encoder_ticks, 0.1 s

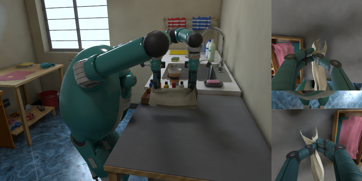R joints 125 37 -76 118 111 -82 12, 292 33 152, -1 0 -100, -8 100 0, 0, tips 0 -5 142, 12 6 145, -12 7 145. L joints 117 47 -80 94 -74 90 -14, 476 52 155, 1 1 -100, 8 -100 -1, 0, tips 0 -5 142, 12 -15 146, -12 -12 143. Torso joints 452. Base. Camera 508 -1005 524, -28 89 -35, 96 29 -4
3466,2471,1181,3393,3316,1110,2188,0,0,-5,142,12,6,145,-12,7,145,3377,2585,1143,3113,1209,3072,1890,0,0,-5,142,12,-15,146,-12,-12,143,452,0,0,2048

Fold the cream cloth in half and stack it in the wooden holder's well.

3470,2460,1181,3390,3317,1113,2203,0,0,9,135,12,-6,139,-12,-5,139,3376,2591,1145,3126,1209,3071,1891,0,0,-18,134,12,3,139,-12,-8,142,452,0,0,2048
